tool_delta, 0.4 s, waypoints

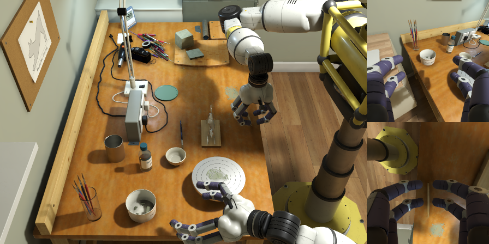R 309 1356 1352, 0 100 1, -99 0 -13, 25, tips 29 -26 211, 29 25 210, -29 25 210, -29 -25 211. L 13 1194 755, -79 41 46, 51 0 86, 151, tips 29 88 234, 29 -89 234, -29 -88 234, -29 89 234. Camera 1387, -1 71 70, 100 1 0

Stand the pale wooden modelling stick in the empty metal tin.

R501499537499501500500t500501500i500501500m500500500r500500500 L500500500500500500499t500500500i500500500m500500500r500500500
